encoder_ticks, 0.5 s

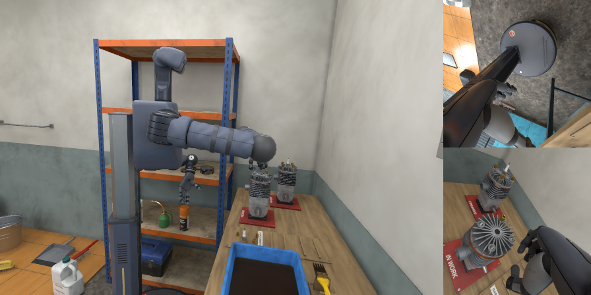R joints 81 19 -87 108 46 -84 78, 514 30 296, 0 0 -100, 98 20 0, 12, tips 18 28 106, 17 66 107, 7 43 74, -10 40 66, -21 39 59. L joints -39 14 9 136 54 -102 136, 199 149 119, 26 -88 -40, 57 -20 80, 96, tips 15 12 123, 21 -106 124, 4 -106 125, -13 -107 122, -28 -104 102. Torso joints 827. Base. Camera 116 -969 602, 20 96 -18, 98 -19 5
2972,2265,1057,3274,2568,1090,2936,12,18,28,106,17,66,107,7,43,74,-10,40,66,-21,39,59,1610,2207,2153,3594,2660,888,3594,96,15,12,123,21,-106,124,4,-106,125,-13,-107,122,-28,-104,102,827,0,0,2048

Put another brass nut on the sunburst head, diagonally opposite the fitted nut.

2920,2438,1005,3474,2507,1180,2880,12,17,28,106,17,66,107,7,43,74,-10,40,66,-21,39,59,1610,2207,2153,3592,2660,889,3593,96,15,12,123,21,-106,124,4,-106,125,-13,-107,122,-28,-104,102,827,0,0,2048
